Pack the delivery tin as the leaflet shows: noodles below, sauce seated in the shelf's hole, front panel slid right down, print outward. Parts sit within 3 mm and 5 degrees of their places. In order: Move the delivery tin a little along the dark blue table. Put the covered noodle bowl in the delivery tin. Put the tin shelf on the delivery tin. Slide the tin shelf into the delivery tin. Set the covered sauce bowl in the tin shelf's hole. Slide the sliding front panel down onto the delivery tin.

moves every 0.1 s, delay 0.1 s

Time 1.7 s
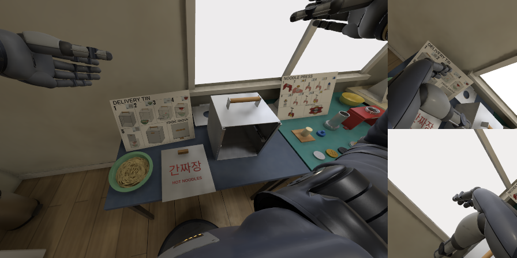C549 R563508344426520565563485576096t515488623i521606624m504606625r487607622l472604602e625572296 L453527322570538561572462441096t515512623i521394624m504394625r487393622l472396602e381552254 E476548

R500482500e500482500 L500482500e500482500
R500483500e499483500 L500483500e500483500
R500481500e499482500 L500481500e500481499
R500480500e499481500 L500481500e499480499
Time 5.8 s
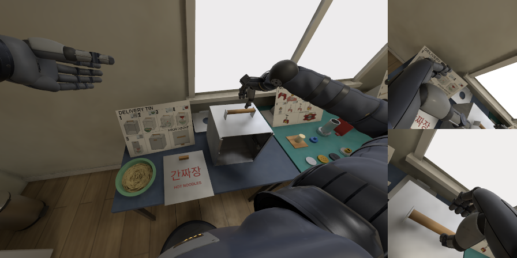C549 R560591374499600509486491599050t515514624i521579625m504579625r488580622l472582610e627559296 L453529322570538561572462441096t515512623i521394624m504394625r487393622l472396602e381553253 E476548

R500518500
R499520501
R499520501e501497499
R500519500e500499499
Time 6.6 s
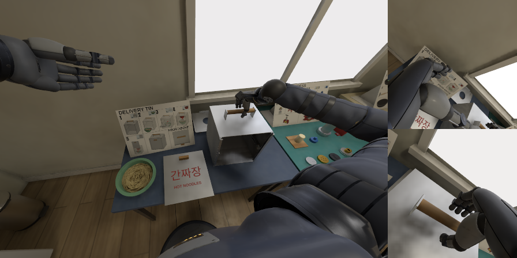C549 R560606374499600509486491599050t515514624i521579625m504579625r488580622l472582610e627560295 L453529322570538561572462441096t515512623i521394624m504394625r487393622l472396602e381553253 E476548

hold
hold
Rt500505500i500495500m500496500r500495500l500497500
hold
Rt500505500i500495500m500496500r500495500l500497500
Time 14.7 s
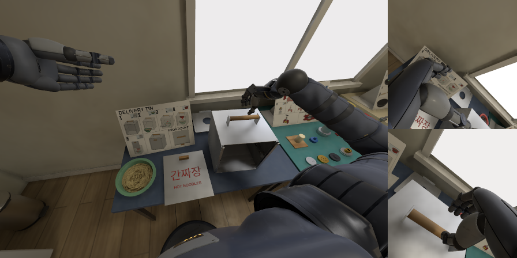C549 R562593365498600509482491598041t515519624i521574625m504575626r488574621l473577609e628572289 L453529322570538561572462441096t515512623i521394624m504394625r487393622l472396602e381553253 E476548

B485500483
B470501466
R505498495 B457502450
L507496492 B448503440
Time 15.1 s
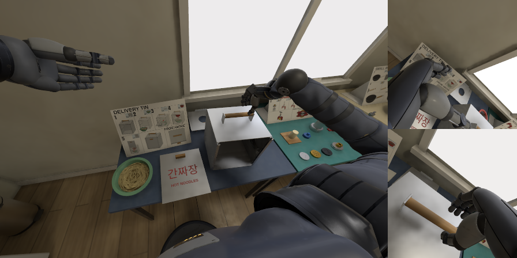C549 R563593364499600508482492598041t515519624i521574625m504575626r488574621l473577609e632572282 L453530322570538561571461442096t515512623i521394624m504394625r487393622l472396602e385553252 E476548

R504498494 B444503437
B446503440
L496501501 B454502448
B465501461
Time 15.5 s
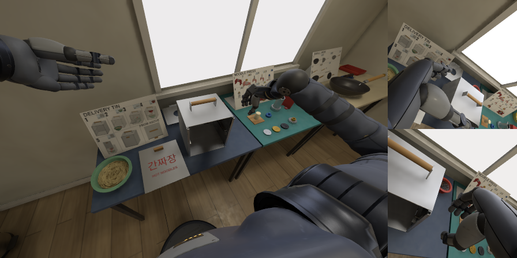C549 R562593365498600509482491598041t515519624i521574625m504575626r488574621l473577609e629573285 L453529322570538561572462441096t515512623i521394624m504394625r487393622l472396602e381553255 E476548

B479501478
R497501504 L496502504
R496501505
hold
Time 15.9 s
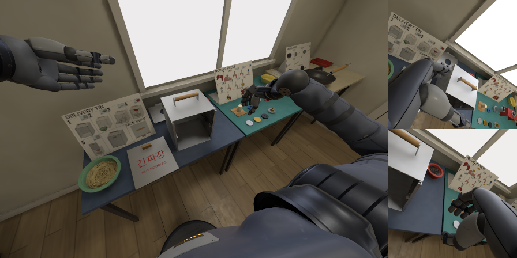C549 R562592365498600509482491598041t515519624i521574625m504575626r488574621l473577609e627572290 L452529322570538561572462441096t515512623i521394624m504394625r487393622l472396602e380553254 E476548

hold
hold
R502499497
hold
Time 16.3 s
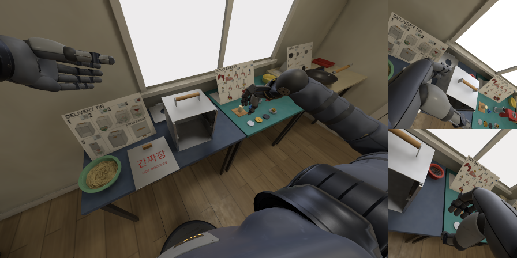C549 R562592365498600509482491598041t515519624i521574625m504575626r488574621l473577609e628572289 L453529322570538561572462441096t515512623i521394624m504394625r487393622l472396602e381553254 E476548

hold
hold
hold
E506500
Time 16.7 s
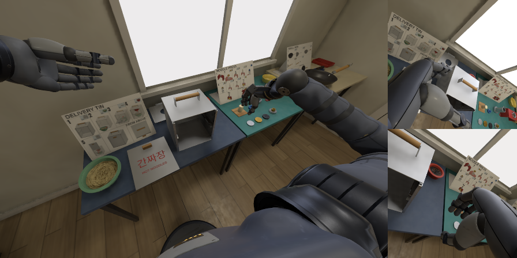C549 R562593365498600509482491598041t515519624i521574625m504575626r488574621l473577609e628572289 L453529322570538561572462441096t515512623i521394624m504394625r487393622l472396602e381553253 E476548

E528500
E560500
E594500
E618500
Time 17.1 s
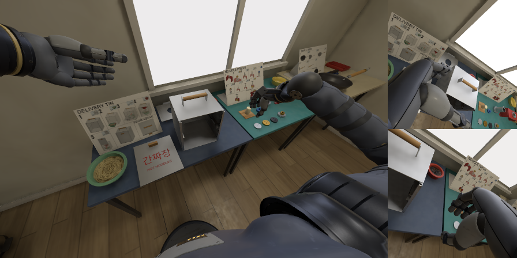C549 R582593355500600509497491600041t515519624i521574625m504575626r488574621l473577609e635572270 L467529329578538550562462431096t515512623i521394624m504394625r487393622l472396602e386553272 E485548

E629500
E623500
E601500
E567500
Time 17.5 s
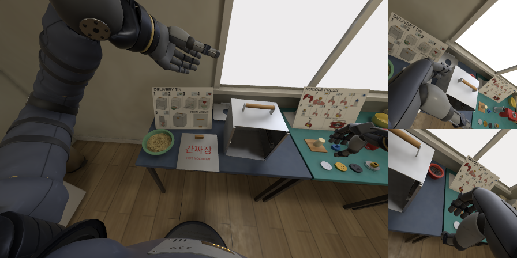C549 R635593298504600508548491587041t515519624i521574625m504575626r488574621l473577609e637572197 L523529334593538503518462409096t515512623i521394624m504394625r487393622l472396602e424553327 E515548

hold
hold
hold
hold
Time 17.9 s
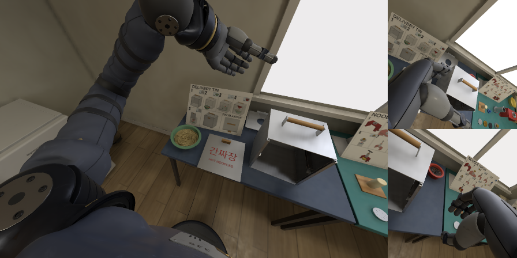C549 R644593275505600507562491578041t515519624i521574625m504575626r488574621l473577609e630572175 L540529330592538487502462408096t515512623i521394624m504394625r487393622l472396602e442553339 E525548

hold
hold
R496508497503505505500t500501500i500499500m500498499r500499500l499498500 L504507504494501495500t500499500i500501500m500502500r500502500l500501501
R492516493505510511500t500510500i500491500m500494499r500496500l499494500 L507515507488501490500t500490501i500510501m500510500r500510500l500507504
R491520492506512513500m500495500 L506520510485500488500t500488501i500513501m500512500r500512500l500508504
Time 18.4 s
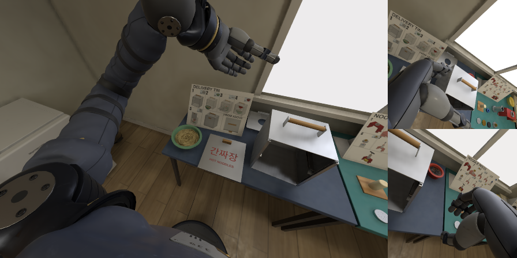C549 R643595273501600510567492574039t515520624i521573625m504573625r488574621l472576609e627577174 L542531331593532484499456410096t515511623i521396625m504395625r487395622l472397603e441559339 E525548

R492521493506512513500t500504500i500496500m500496500r500496500l500494500 L503521512485499488500t500486501i500513501m500512500r500512500l501508504
R492522494506512513500t500503500i500498500m500496500r500496500l500495500 L500523514485498488500t500487500i500512500m500512500r500512500l501508503
R491523495506512513500t500499500i500501500m500501500r500495500 L497524515485497488500t500488500i500511500m500512500r500512500l500508503
R488523498505511514500t501508498i500496499m500499499 L493527516486496489500t500488500i500510500m500512500r500512500l500510502
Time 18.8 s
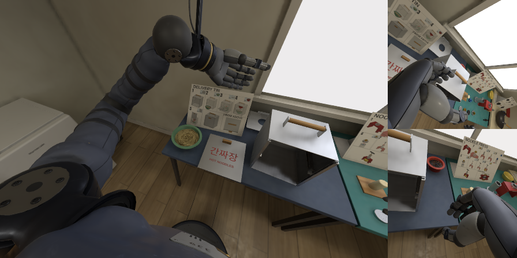C549 R639604271483597520580501560024t515527624i521566625m504567625r488568621l472568609e620588170 L543540336598510481491438422065t515493624i521414626m504412625r488412622l473408608e434575334 E525548

R485522500505511514500t500501500i500499500m500497500 L491529517486495490500t500489500i500511500m500512500r500512500l500514501
R482522502505511514500t501507499i500497500m500498500 L489530519485493490500t500490500i500512500m500512500r500512500l500511500
R481523504505511514500t501516495i500492498m500496499e486517497 L487532520485492490500t500491500i500513500m500512500r500512500l500509499
R480524506505511514500t500501500i500499500m499500500 L484535520486491491500t500491500i500506500m500505500r500505500l500510500
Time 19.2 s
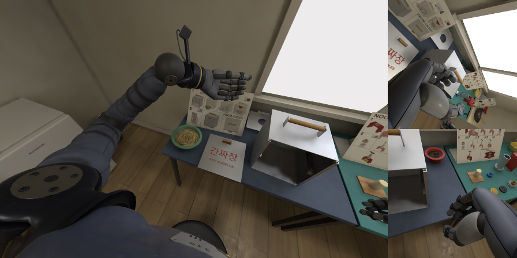C549 R631614272467589532587515547016t516533623i521563625m504566625r488565621l472567609e614596169 L539552344599491489486424436037t515480625i521428626m504428625r488428622l473423610e425589325 E525548

R479525507504511514500t499492502i500503501m500500501 L482536521486490492500t500497500i500505500m500505500r500505500l500504500e474520475
R478525510504510514500m500500501 L481538521486490493500t500496500l500505500e475516474
R477526512504510515500 L480540520486489494500t500497499i500504499m500502499e483523471
R475526514504510515500 L478542519486488495500t501489497i500506498m500503499e495536465
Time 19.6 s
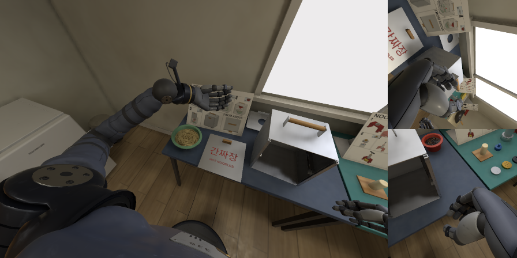C549 R621625276455578543588532534019t515530624i521564625m504565625r488565621l472567609e607605170 L531568354597478507484414451024t515473625i521435626m504434625r488434622l472431609e415598313 E525548

R472525516503510515500 L477542518487488496500t500499500i500499500m500501500e505544460
R469524519503510515500 L476543516487487497500e511545456
R467524521503509515500 L475544514488486497500i500497501e517543454
R466524523502509516500 L474544512488486498500e523540453
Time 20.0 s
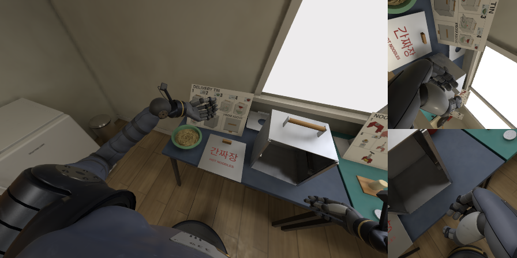C549 R608635284446564554583551522020t515529624i521564625m504565625r488565621l472567609e597616176 L520586362592476530486407466020t515471624i521436625m504435625r488434622l472432609e419617294 E525548

R465524526502508516500 L474543510488486499500e528535453
R464523528501508515500 L473543508489486500500e527527456
R463521528501507515500 L472544506489486501500e525521458
R461519529501507515500 L471543502489486502500e527517460
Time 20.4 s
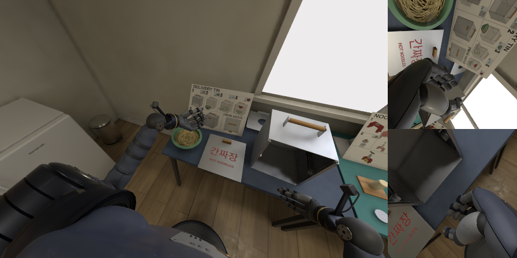C549 R592645295439549562571569514020t515529624i521564625m504565625r488565621l472567609e585626186 L507606367583481552490402480021t515471624i521435626m504435625r488434622l472433609e430629275 E525548

R461518530500506514500 L471541499490486503500e524513463
R461516531499505514500 L470541496490486504500e514508467
R461513532499505513500 L470540493490486505500e505503470
R461511533499504512500e488507526 L468538489491487505500e494499472
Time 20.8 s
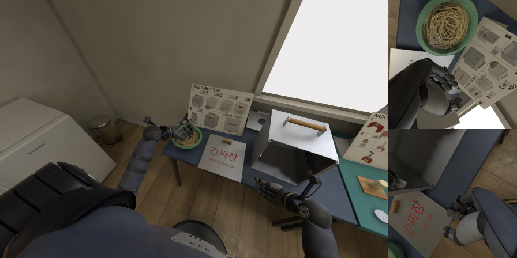C549 R574652309436535568555583508020t515529624i521564625m504565625r488565621l472567609e572633199 L493625367571495570498400495021t515471624i521435626m504435625r488434622l472433609e436633260 E525548

R460510533499504512500e505502524 L467536485492488505500e489497472
R461509532499504512500e510501525 L467534481494491505500e488495468
R462507532498503512500e506500529 L468531478496494503500e487493466
R461505533498502512500e507499532 L472524480498497501500e486491471
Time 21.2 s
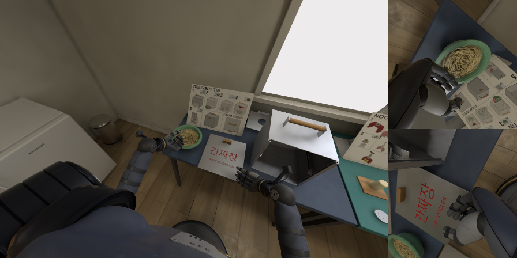C549 R556656323434525571539592504020t515529624i521564625m504565625r488565621l472567609e574633210 L478641360559507580505400506021t515471624i521435626m504435625r488434622l472433609e431630246 E525548

R460503533498502512500e510496534 L479516485e488492479
R460500533497501511500e511494537 L489508493e493495489
R461498533497501510500e502494539 L497503498e498499497
R462496534497500510500e488495539
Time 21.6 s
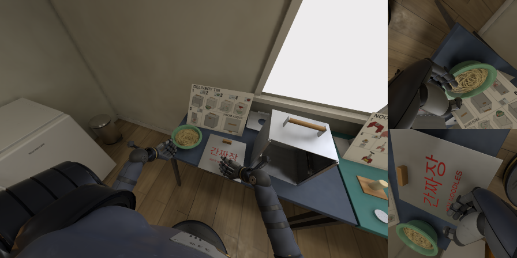C549 R538656338432516572522597500020t515529624i521564625m504565625r488565621l472567609e576632227 L471647354558508581505400507021t515471624i521435626m504435625r488434622l472433609e428628240 E525548

R462493533497500510500e478495538
R462487532497500508500e476493537
R463483529497499507500e483489536
R472483523498499504500e496487531
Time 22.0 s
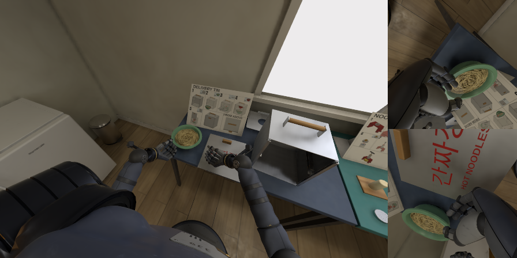C549 R521652352430510571509599495020t515529624i521564625m504565625r488565621l472567609e567628243 L471647354558508581505400507021t515471624i521435626m504435625r488434622l472433609e428628240 E525548

R484486516499500501500e504489523
R493492508e504494512
hold
L500499500
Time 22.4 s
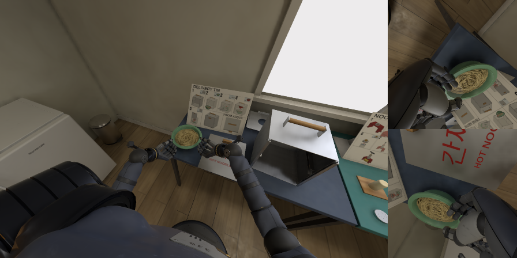C549 R514647358430509571506600494020t515529624i521564625m504565625r488565621l472567609e568625249 L471647354558508581505400507021t515471624i521435626m504435625r488434622l472433609e427628240 E525548

hold
R500501500 L500501500
R499508501e505498502 L501508501
R498516502e508497503 L503517502
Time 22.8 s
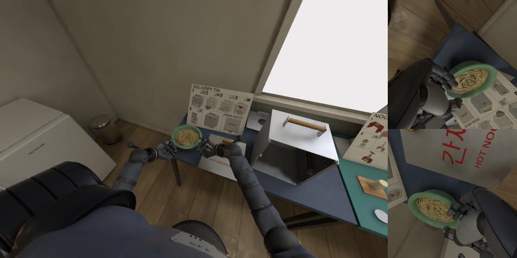C549 R514649358430509571506600494020t515529624i521564625m504565625r488565621l472567609e569625250 L471649354558508581505400507021t515471624i521435626m504435625r488434622l472433609e428628240 E525548

R497526503e505497504 L504526504
R495532504e504495507 L504532505
R493529506e503493512 L506529507
R492522508e500491515 L508522509
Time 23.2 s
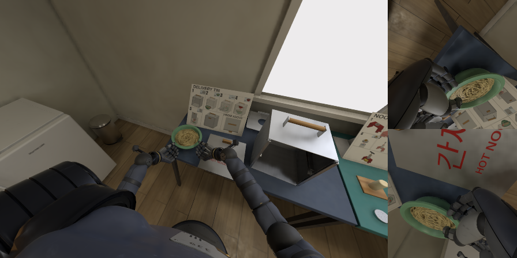C549 R511661360430509571506600494020t515529624i521564625m504565625r488565621l472567609e571623253 L473661357558508581505400507021t515471624i521435626m504435625r488434622l472433609e430629242 E525548

R489513511e497489518 L510513512
R488505513e495488519 L510506514
R493501509e496492512 L507502510
Re499497504
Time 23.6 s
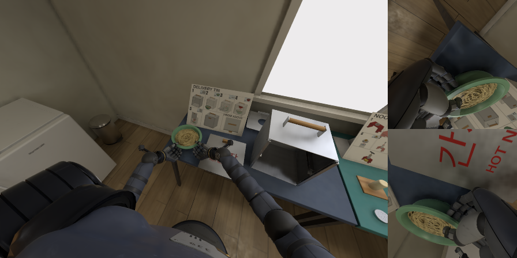C549 R507664364430509571506600494020t515529624i521564625m504565625r488565621l472567609e569618260 L477665362558508581505400507021t515471624i521435626m504435625r488434622l472433609e434631247 E525548

R500500499 L500499499
hold
hold
hold
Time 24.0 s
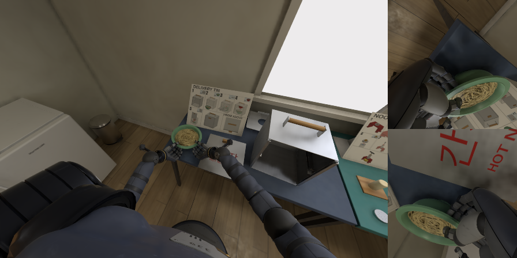C549 R507664365430509571507600494020t515529624i521564625m504565625r488565621l472567609e569618260 L477664362558508581505400507021t515471624i521435626m504435625r488434622l472433609e434631247 E525548

Rt500505500i500495500m500495500r500496500l500495500 Lt500495500i500506500m500505500r500505500l500505500
hold
Ri500495500m500495500r500496500l500495500 Lt500495500i500506500m500505500r500505500l500505500
Rt500504500i500495500m500495500r500496500l500495500 Lt500496500i500507500m500505500r500505500l500505500
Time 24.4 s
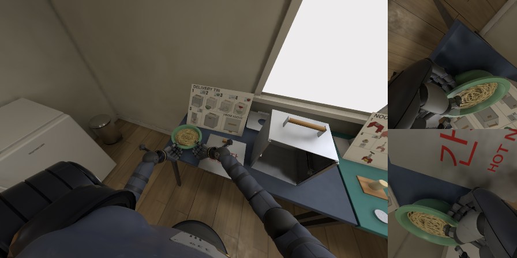C549 R507664365430509571507600494011t515534624i521560626m504560625r488561621l472562609e569618260 L477665362558508581505400507011t515467624i521440626m504440625r488439622l472438609e434631247 E525548

Rt500504500i500495500m500495500r500496500l500495500 Lt500496500i500507499m500505500r500505500l500505500
Rt500504500m500495500r500496500l500495500 Lt500496500i500508499m500505500r500506500l500506500
Rt500504500i500500499m500494499r500496500l500495500 Lt500495500i500503499m500505500r500506500l500506500
Rt500504500m500499499r500496500l500496500 Lt500499500m500501500r500506500l500506500
